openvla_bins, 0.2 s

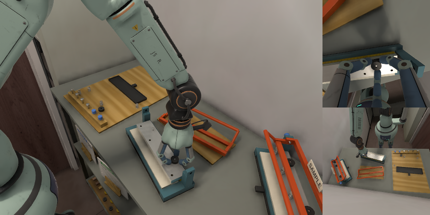R 44 158 675, -3 79 62, -20 60 -77, 26, tips 0 -20 146, 19 6 146, -18 14 146. Base. Camera 614, 3 -78 -63

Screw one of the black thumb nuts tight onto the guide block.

127 128 129 130 67 81 52 128 126 128 129 132 128 127 126 129 128 128 128
